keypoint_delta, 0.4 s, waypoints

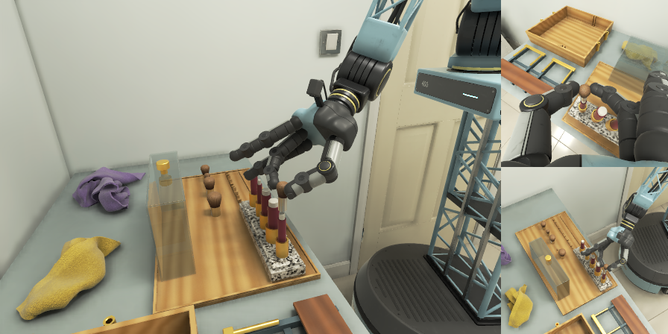R 50 228 452, -62 55 -56, -68 -1 73, 15, tips 0 -20 175, 30 110 169, 0 19 177, -30 107 170. Base. Camera 417, -2 40 92, 100 4 0

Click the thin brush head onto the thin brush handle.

R500510501490500511511500489t500515494i500500500m500477490r500490505 B500500500
